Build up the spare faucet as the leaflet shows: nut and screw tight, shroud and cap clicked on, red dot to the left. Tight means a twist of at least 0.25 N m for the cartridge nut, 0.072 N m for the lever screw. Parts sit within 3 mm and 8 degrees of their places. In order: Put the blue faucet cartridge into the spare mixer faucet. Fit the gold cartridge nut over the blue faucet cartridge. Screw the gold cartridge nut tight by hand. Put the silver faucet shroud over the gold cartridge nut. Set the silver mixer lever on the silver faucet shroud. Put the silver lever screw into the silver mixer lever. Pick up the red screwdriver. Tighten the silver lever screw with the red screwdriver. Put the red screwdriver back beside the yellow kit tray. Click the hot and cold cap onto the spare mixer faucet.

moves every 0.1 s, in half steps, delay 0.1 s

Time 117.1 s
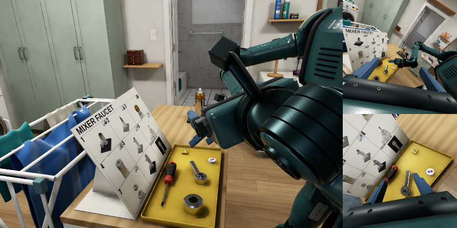C521 R521598421442574535569520570071e552535469 L524533346490519598592466517110e584574289

R490530381522448498500e482502399
R490530388520452497500e492506407
R492526398517458498500e498504419
R494520424513468498500e502504442
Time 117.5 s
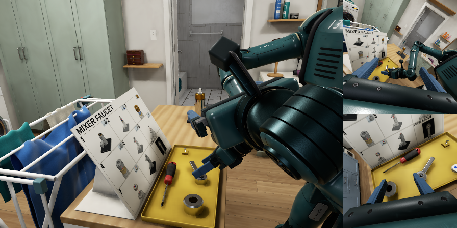C521 R519605395432570523537505593071e550536448 L524533346490519598592466517110e583574289

R496514452508480498500e505512471
R497508476503490499500e505514491
R500502491500496500500
R499500497
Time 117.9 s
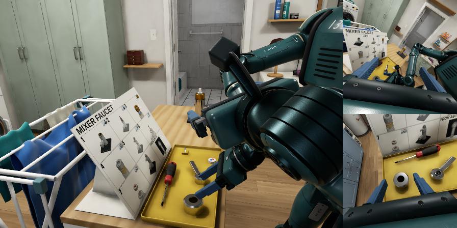C521 R518608386430569518524500597071e551538443 L524533346490519598592466517110e584574289

hold
hold
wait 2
R489524503
R479548505
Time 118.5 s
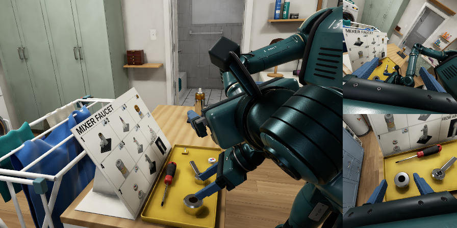C521 R517610386430569518524500597071e551539443 L524533346490519598592466517110e584574289

R479552505
R481546506498498499500
R486538504
R492528502
